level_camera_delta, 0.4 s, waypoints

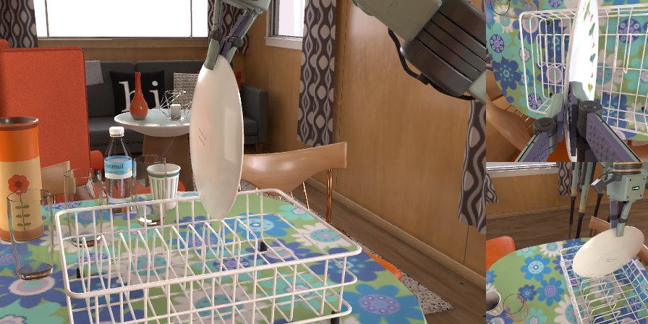R -40 65 853, -33 94 -13, 88 35 33, 3. Camera 1200, 0 26 97, 100 -1 0

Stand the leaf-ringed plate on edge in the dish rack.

R505555501501500502498
